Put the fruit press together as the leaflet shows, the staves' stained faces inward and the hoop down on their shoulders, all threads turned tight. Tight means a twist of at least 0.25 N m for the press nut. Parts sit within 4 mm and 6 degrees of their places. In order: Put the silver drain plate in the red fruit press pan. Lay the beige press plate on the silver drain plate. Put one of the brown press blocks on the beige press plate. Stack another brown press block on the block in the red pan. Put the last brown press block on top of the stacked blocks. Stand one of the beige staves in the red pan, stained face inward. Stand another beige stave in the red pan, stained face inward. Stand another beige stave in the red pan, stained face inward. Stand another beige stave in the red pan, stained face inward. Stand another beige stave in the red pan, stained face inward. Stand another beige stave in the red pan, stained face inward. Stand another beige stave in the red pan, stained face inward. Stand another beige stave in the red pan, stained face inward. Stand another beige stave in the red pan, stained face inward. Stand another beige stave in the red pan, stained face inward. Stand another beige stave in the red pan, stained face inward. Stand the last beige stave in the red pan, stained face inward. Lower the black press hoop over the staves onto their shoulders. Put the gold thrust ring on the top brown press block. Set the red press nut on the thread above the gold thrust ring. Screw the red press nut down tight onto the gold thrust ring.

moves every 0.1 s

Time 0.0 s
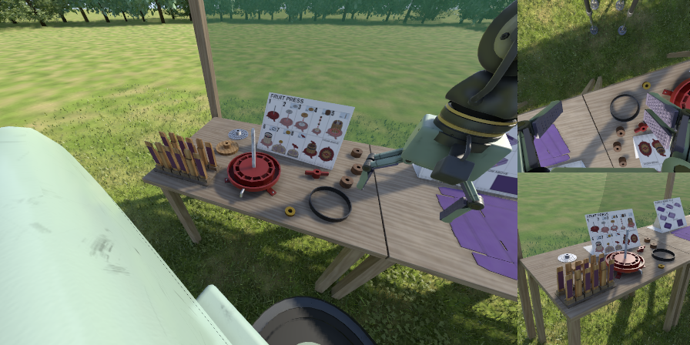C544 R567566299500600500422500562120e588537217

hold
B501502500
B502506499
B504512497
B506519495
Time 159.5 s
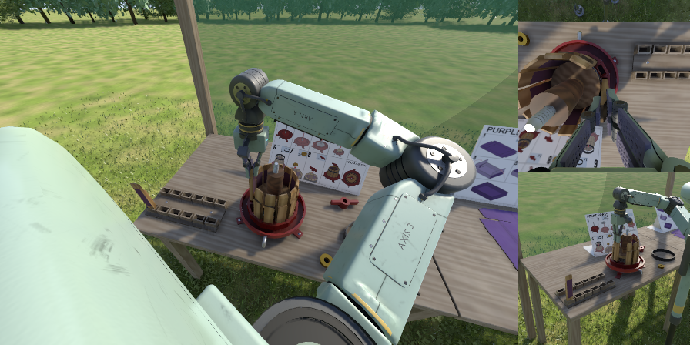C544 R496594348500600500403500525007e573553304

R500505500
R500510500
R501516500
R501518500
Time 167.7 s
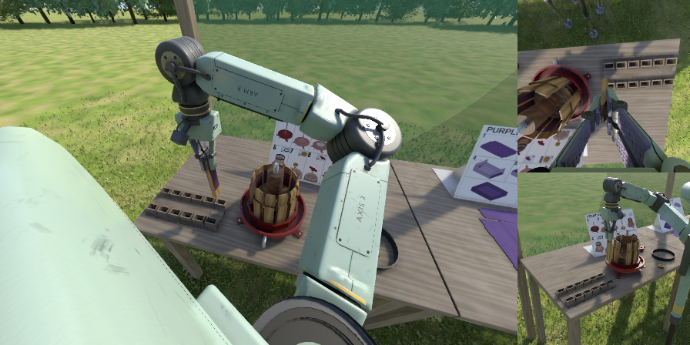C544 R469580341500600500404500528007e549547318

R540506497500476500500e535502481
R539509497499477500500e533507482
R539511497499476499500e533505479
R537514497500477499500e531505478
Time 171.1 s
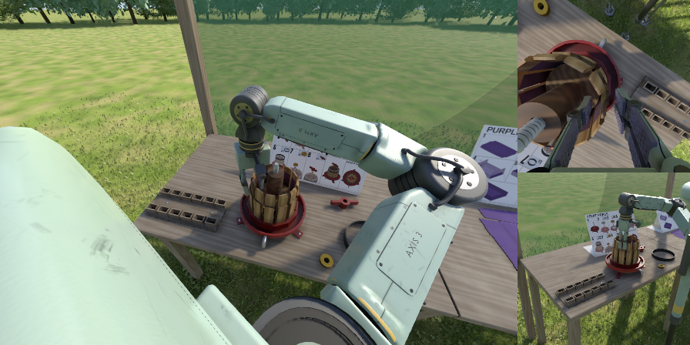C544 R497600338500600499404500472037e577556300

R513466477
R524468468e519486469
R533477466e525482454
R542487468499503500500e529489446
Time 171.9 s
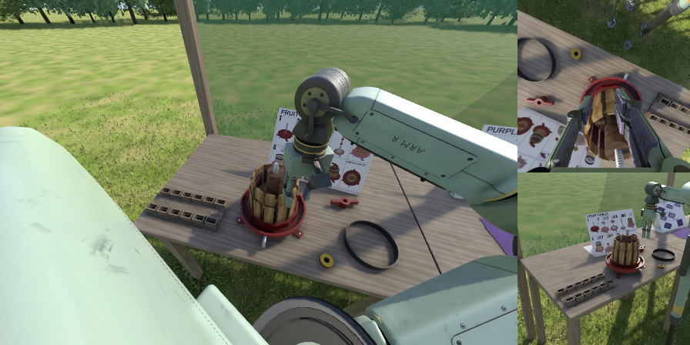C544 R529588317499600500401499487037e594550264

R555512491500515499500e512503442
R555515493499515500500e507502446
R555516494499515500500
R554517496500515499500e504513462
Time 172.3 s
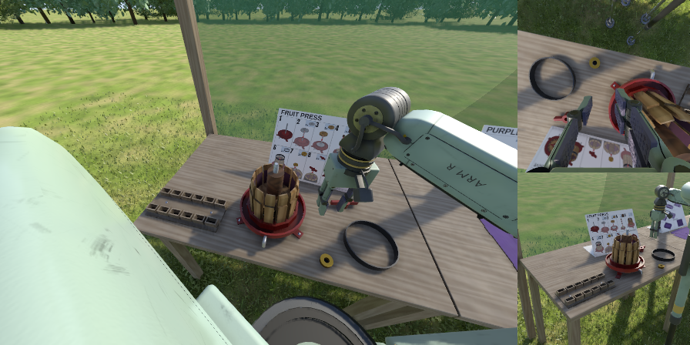C544 R551594314499600499400499508037e598553243

R553519497500515499500e498500461
R553520497500515499500e497498463
R552520496500515499500e498504472
R552522495500515499500
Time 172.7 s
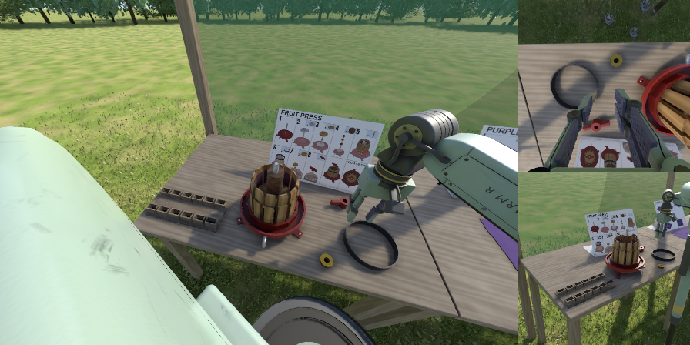C544 R573602313499600499404500529037e598555229

R551524494500515499500
R549525493501514499500
R547527492501514499500
R547530489500514499500
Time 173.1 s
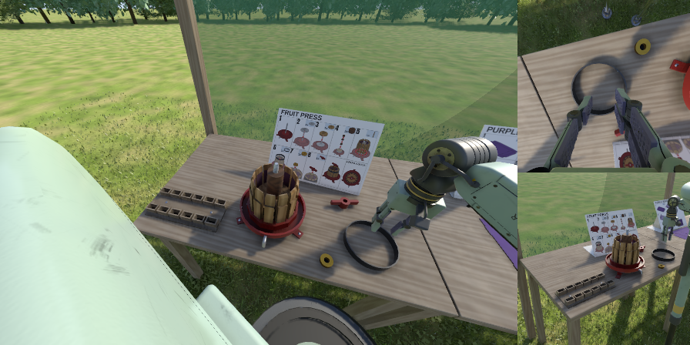C544 R593612309499600500412500548037e598561220

R544531487500512499500
R541534485500509499500
R536538484500505499500
R526536487
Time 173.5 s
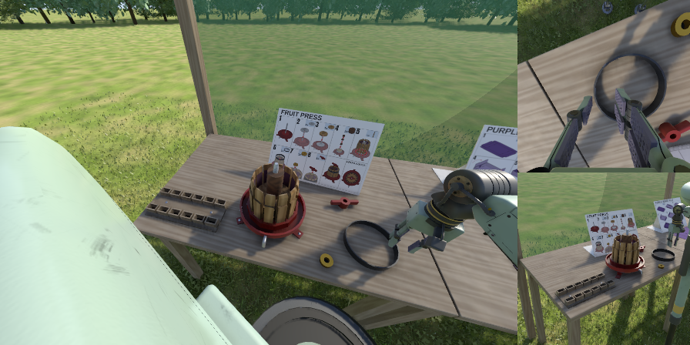C544 R609627303500600499418500557037e597569214

R516531491
R507520496
R502510498
hold
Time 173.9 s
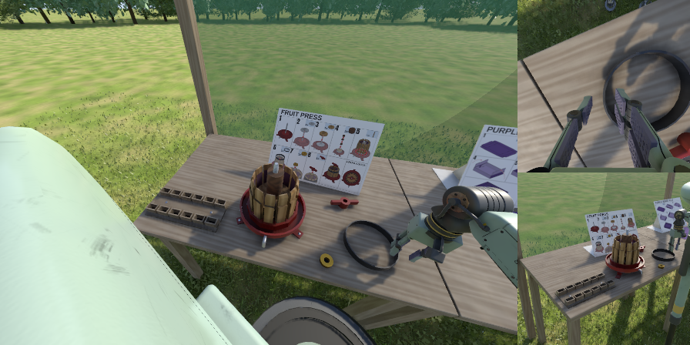C544 R612634301500600499418501557037e597574212

hold
hold
R500508501501500500484
R500516502
R500518501
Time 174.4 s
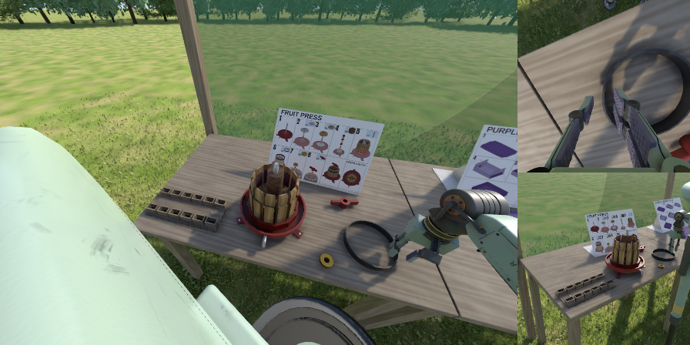C544 R612637301500600500418500557030e597575212

R500513500
R500508500
R500503500
hold
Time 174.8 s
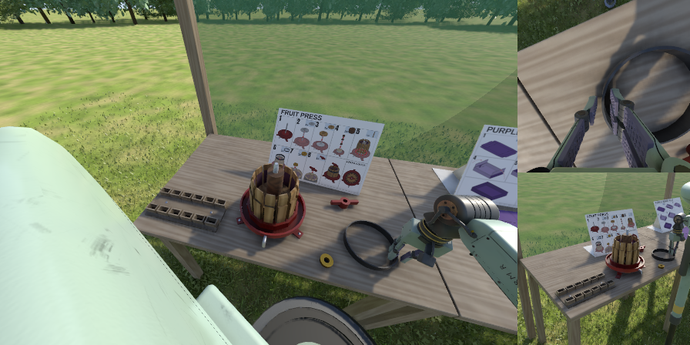C544 R612641301500600500418500557021e597577212

hold
R500499500500500500479
hold
R500500500
hold
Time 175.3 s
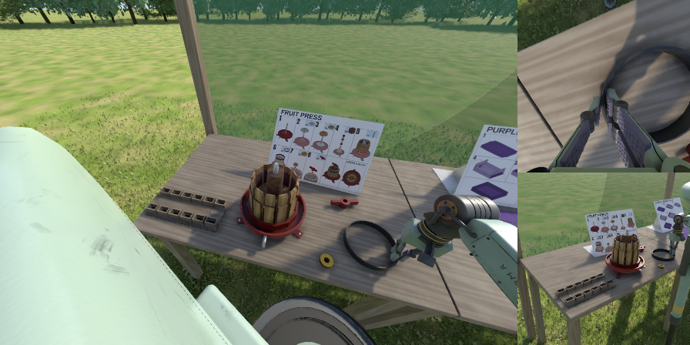C544 R612641301500600500418500557008e597577212

hold
hold
hold
hold
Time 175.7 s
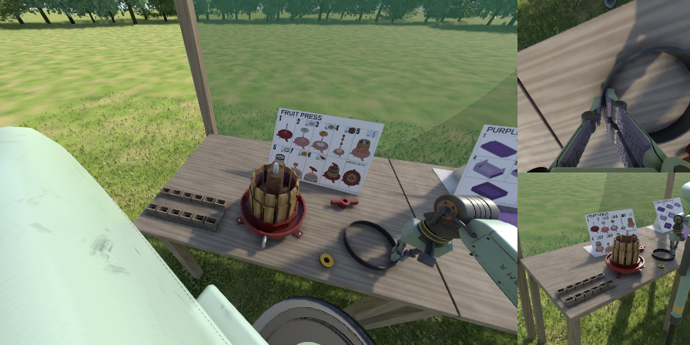C544 R612641301500600500418500557006e597577212

R500494500
R500483500
R497470502
R492462504
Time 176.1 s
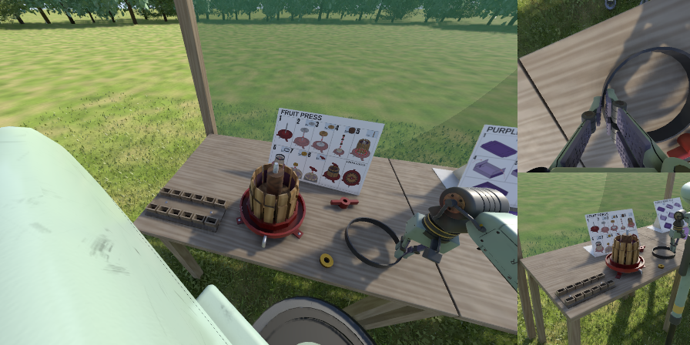C544 R611633302501600500418501557006e597574212

R485455507
R479453510500500501500
R473452512
R471454512
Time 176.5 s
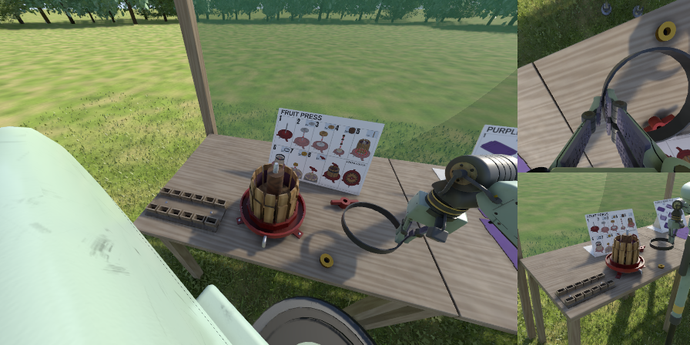C544 R602614306501600500418501557006e597564215

R468454512
R467456512
R465458512
R464459513
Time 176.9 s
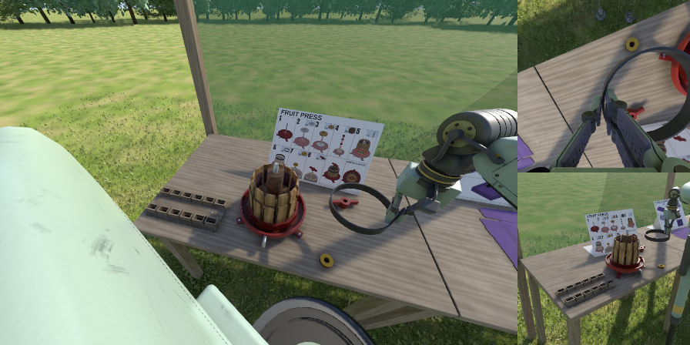C544 R588597311501600500418501557006e596553221

R463461513
R461461514
R459463514
R459466514
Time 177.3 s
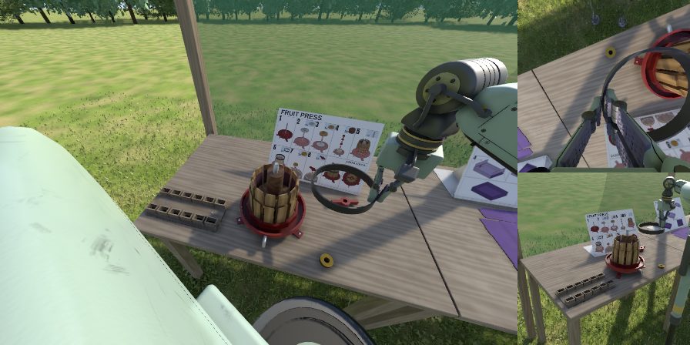C544 R572581316501600499418501557006e594543230

R456468516e490473525
R456471517e493482530
R454475517e496491535
R453481518e494492539
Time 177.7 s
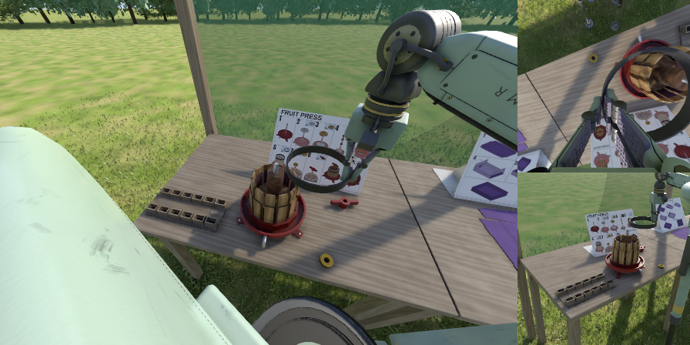C544 R553570323501600500418501557006e591535243

R451488520e495497544
R452498520e493499543
R458512519e497509540
R466526515e501518535
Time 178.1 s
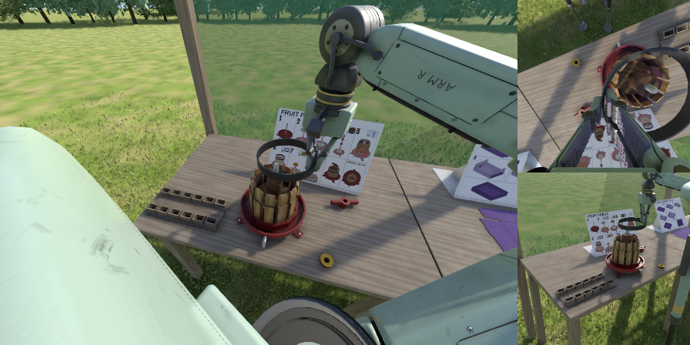C544 R534572331501600499418501557006e588534261

R478532510
R489530505
R497521502
R500510501
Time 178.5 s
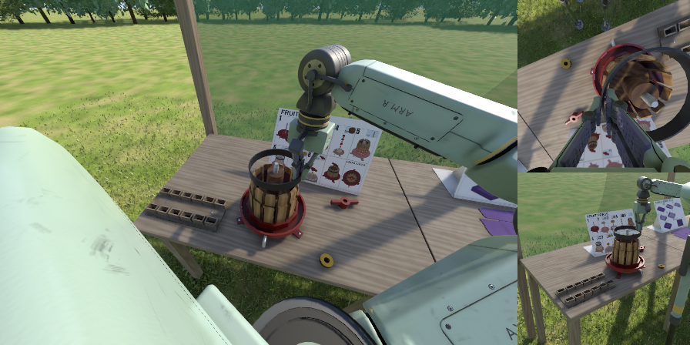C544 R530583333501600499418501557006e589540268

R500502500
hold
hold
R498500501497500496500
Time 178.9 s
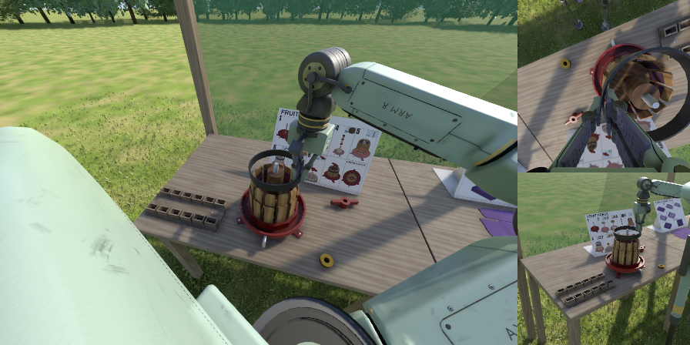C544 R530583333500600500418501557006e589540268

R496502502494500491500
R495505502494500490500
R497508501496500493500
R500510500
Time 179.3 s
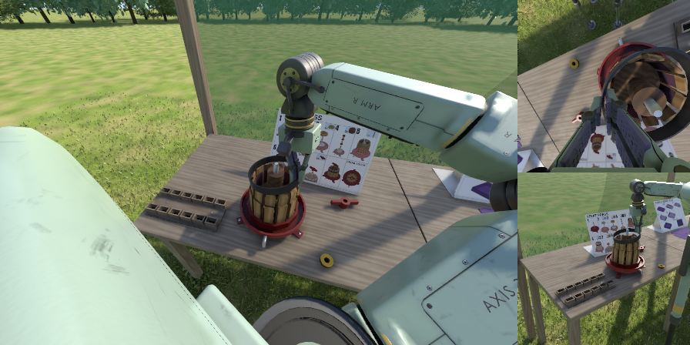C544 R529586334514599491419516557006e584535275

R500511500
R500511500
R500512499
R501512499
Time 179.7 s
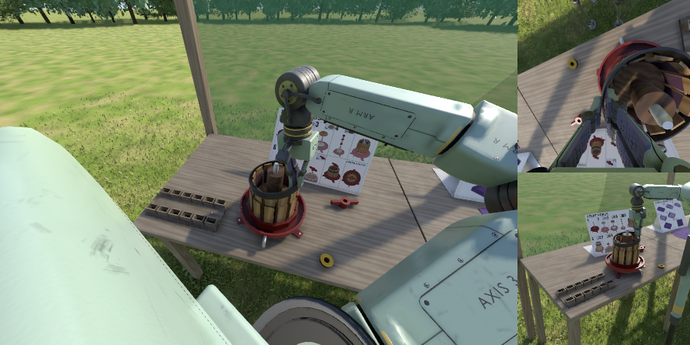C544 R529591334513599491419516557006e584537276

R501510500
R501506500
hold
hold
hold
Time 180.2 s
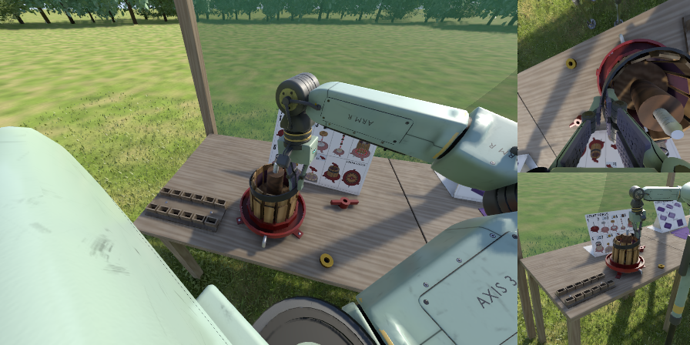C544 R529593334513599491419516557006e585539276

R499500500500500500540
R499500500500500500540
R500500500500500500540
R501500500500500500540
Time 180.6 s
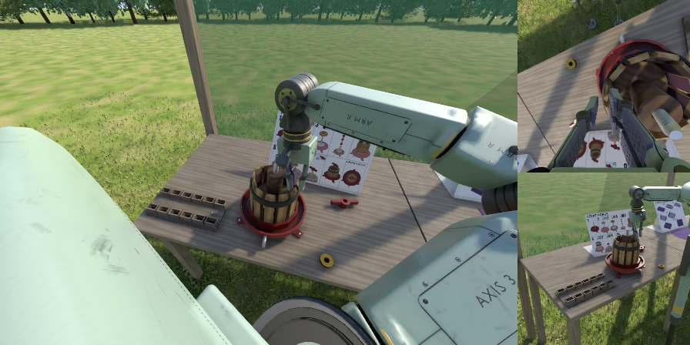C544 R529593334514599491419516557022e585538276

R500500500500500500540
R500500500500500500539
hold
hold
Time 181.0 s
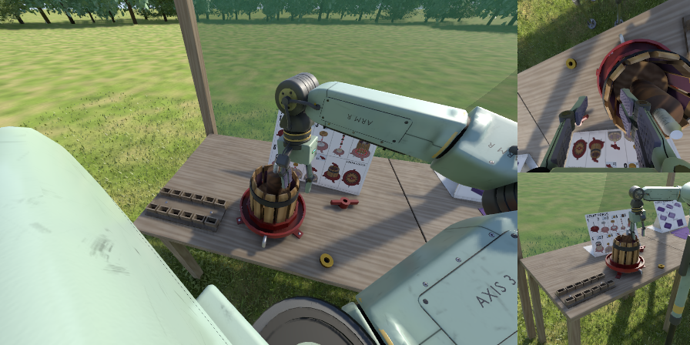C544 R529593334514599491419516557057e585539276

hold
hold
R498500501
hold
hold
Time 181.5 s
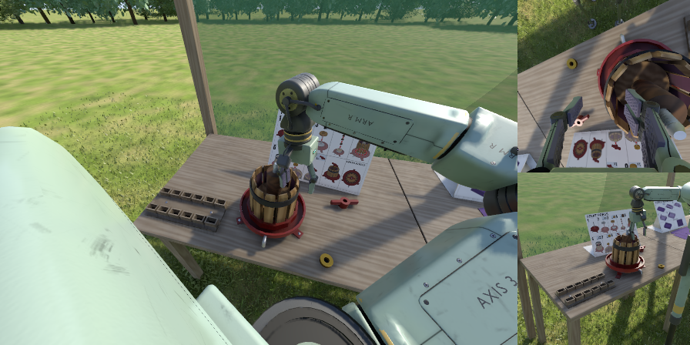C544 R529593333514599491419517557069e585539276

hold
R501496499
R505488494500501501500
R513485485499503502500
R522490476499507504500
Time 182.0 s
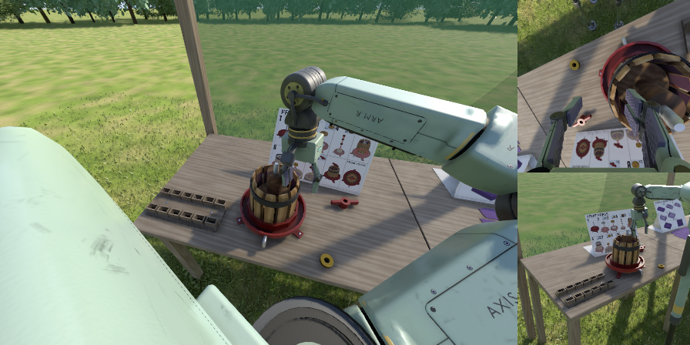C544 R532590331512599490420516558070e587538272

R527502469498511506500e519510457
R529515465497514507500e521516451
R526526466497515508500e519522451
R524534470498515508500
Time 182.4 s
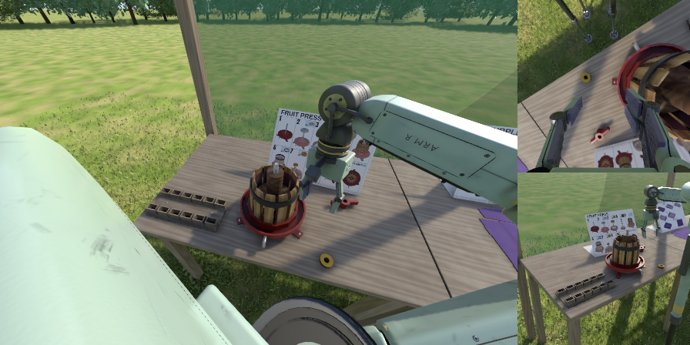C544 R541593319502599487429511569069e595545253

R521540472498515508500
R517542475499515508500
R515545477499516508500
R513545481500516507500
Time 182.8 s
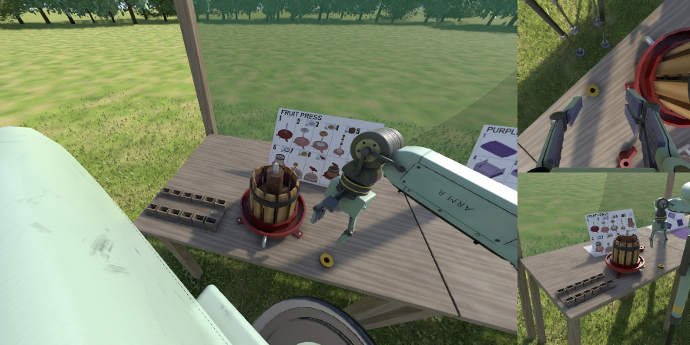C544 R550611307486598487447504584069e599558235

R512548482500514507500
R510547484501510505500
R508542488501507503500e498524475
R504533492e498515487
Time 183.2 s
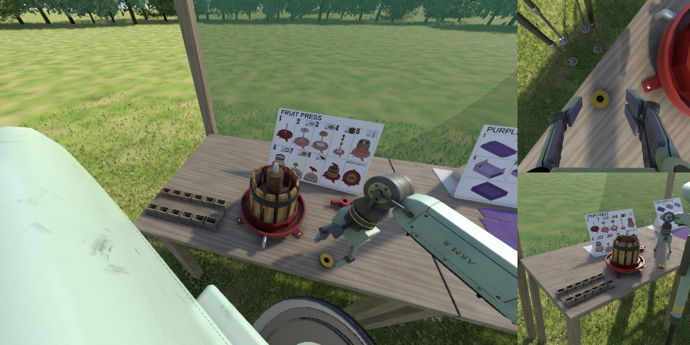C544 R554631300476597490461500592069e599572221

R502519496
R501508498
R501502499500500500500
hold
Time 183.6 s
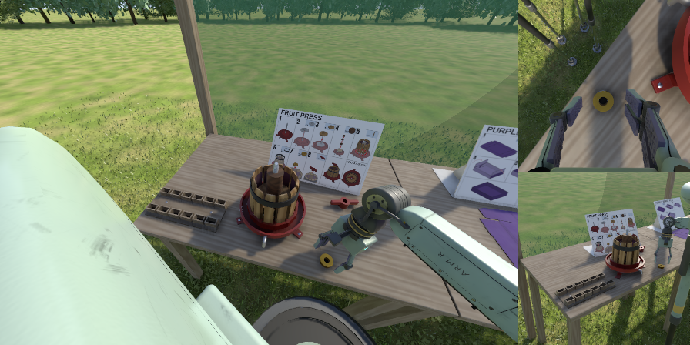C544 R555636299476597491461499592070e599574219

hold
R500508501500500500484
R500515501
R500517500
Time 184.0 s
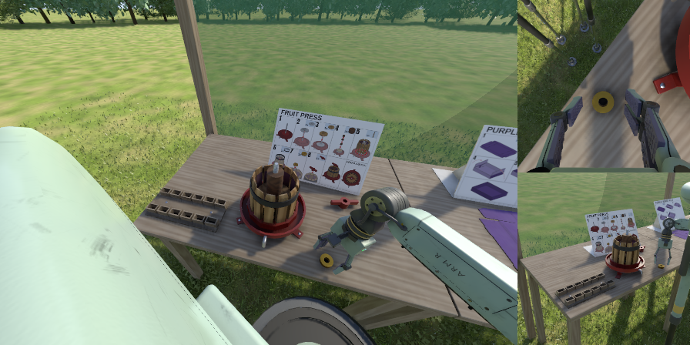C544 R555639299476597490461499592066e599575220

R500513500
R500507500
R500502500
hold
hold
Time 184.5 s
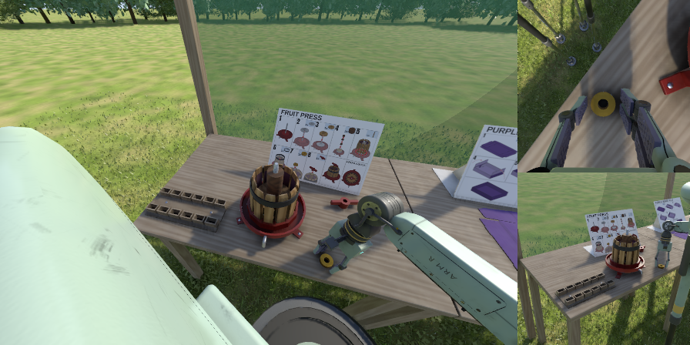C544 R555642299476597490461500592053e599577220

R500500500500500500479
hold
hold
hold
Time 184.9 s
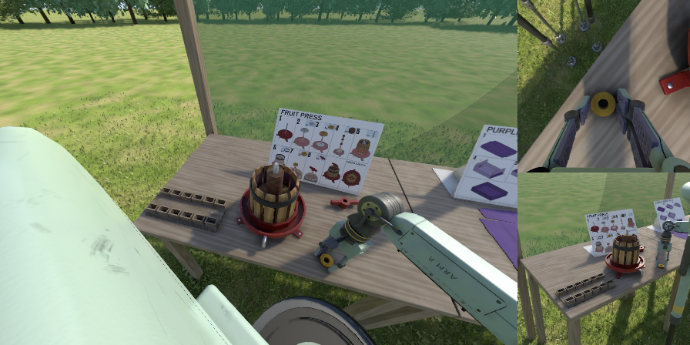C544 R555642299476597490461499592042e599577220

hold
hold
R499493501
R498482502500500500495
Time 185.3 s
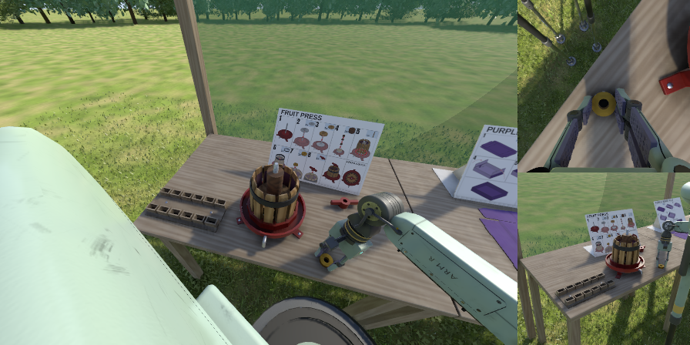C544 R555642299476597490461499592037e599577220

R494468506
R489458512
R484452517
R481452518
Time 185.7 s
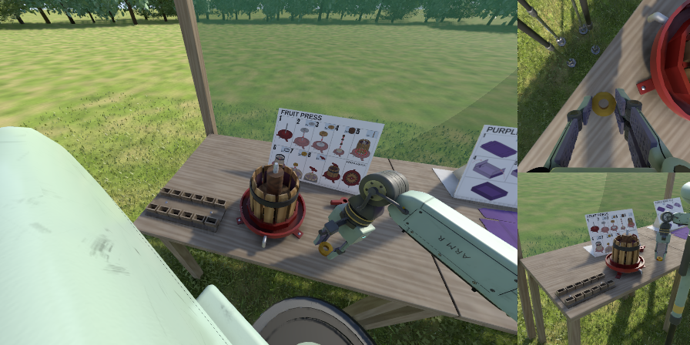C544 R551626304476597491461499592036e600568226

R480452519
R479454521
R479454522
R478455522e493470532
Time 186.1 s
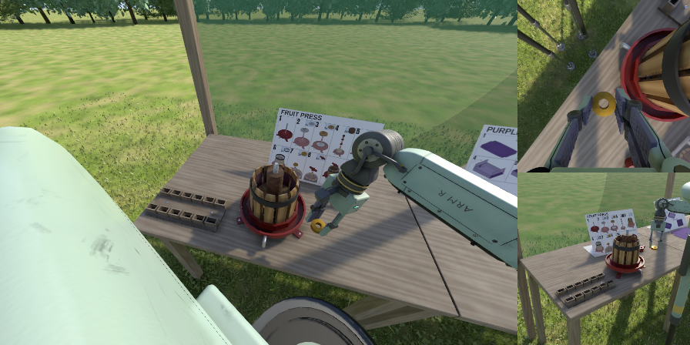C544 R542607312476597490461500592036e600558239

R478456522
R477456524
R476458526
R475459527
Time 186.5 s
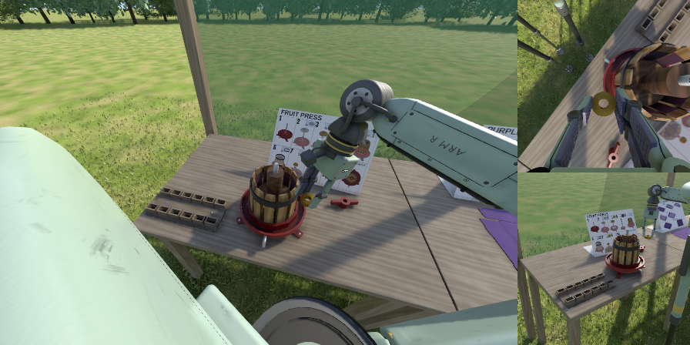C544 R533589321476597490461500592036e595546252

R474462529e487489543
R473466531e485492545
R472473534
R471482535e480495545
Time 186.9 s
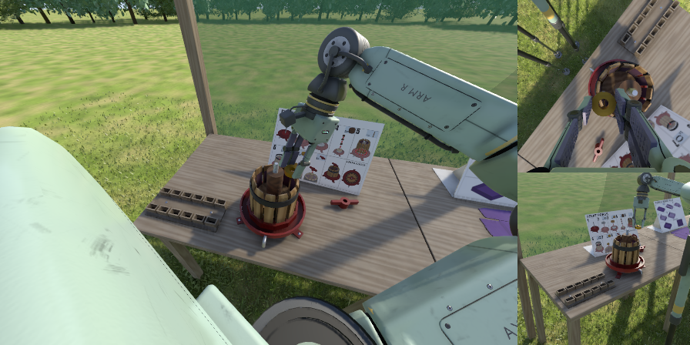C544 R523575332476596490461500592036e588540270

R475495531e485507541
R483507523e491511529
R492510512
R497506504
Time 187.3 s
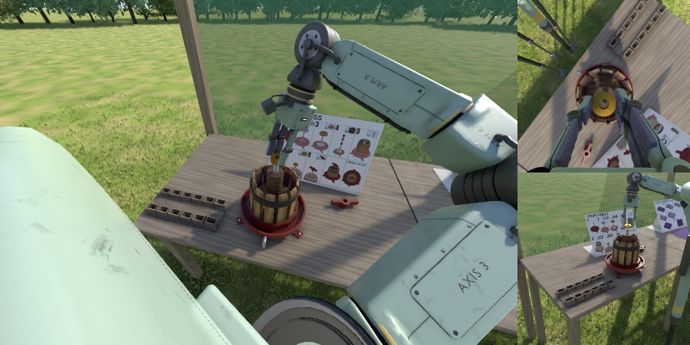C544 R514575344476596490461500592036e584543283

hold
R500500500
hold
R500502500
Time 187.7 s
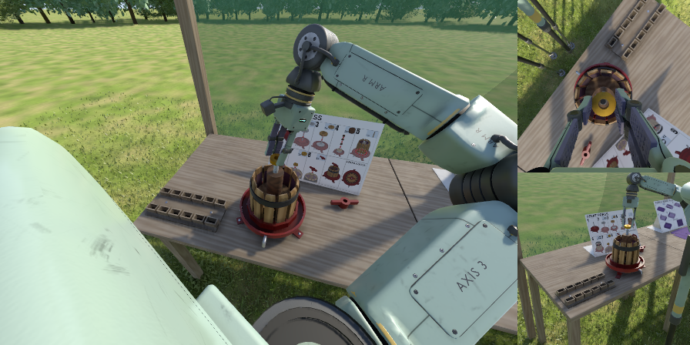C544 R514575344476597490461499592036e584543283

R500506500500500501500
R500510500
R500511500
R500512500
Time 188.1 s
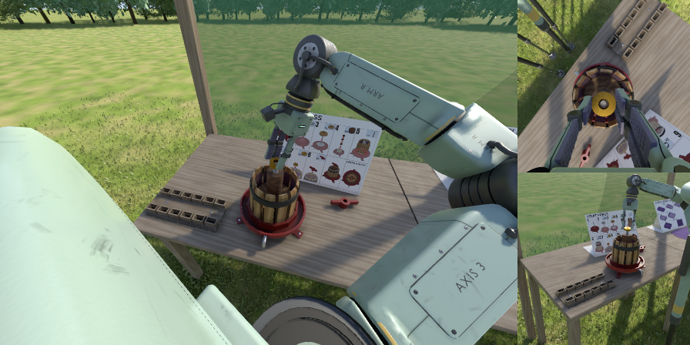C544 R514579344475596490461499592037e585545283

R500515500
R500516500
R500513500
R500507500
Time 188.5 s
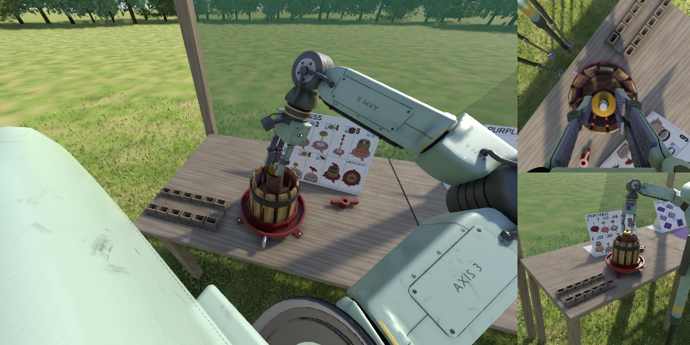C544 R514585344475596490461499592036e586548283

R500503500
hold
hold
hold
R500500500500500500531
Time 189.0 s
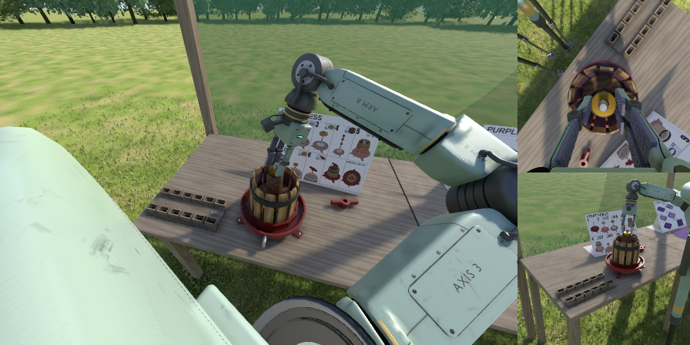C544 R514585344475596490461499592036e586548283

hold
hold
hold
hold
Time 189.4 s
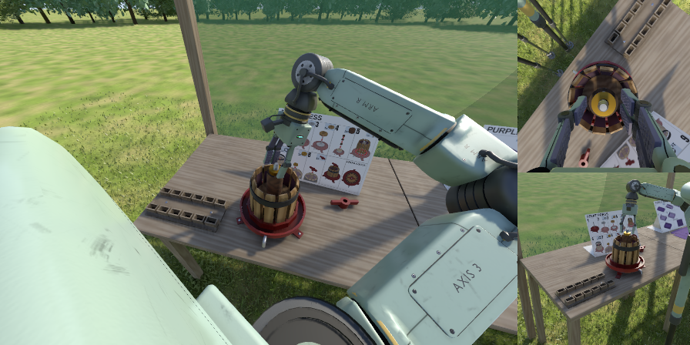C544 R514585344475596490461499592059e586548283

hold
hold
hold
R505496501
R514490503
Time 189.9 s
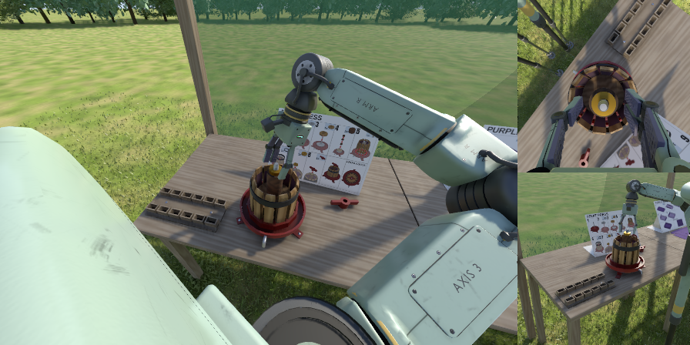C544 R515585344475596490461499592068e586548283

R528489505500502499500
R542497507501504497500
R551508508502506495500
R555517509502508494500
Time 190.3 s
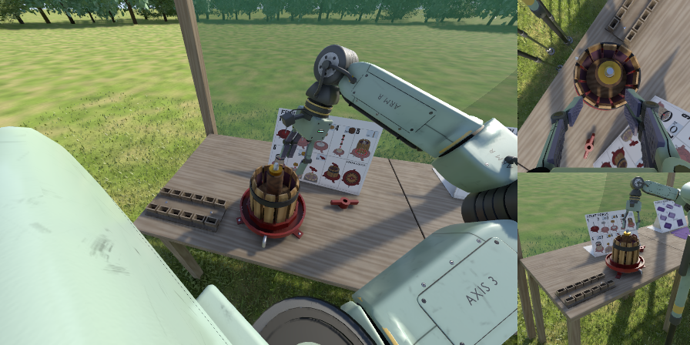C544 R530583347478597493466499594068e589549277

R554524508502509494500
R552528507502509494500e510508481
R550532506501509494500e509508482
R547533506501508494500
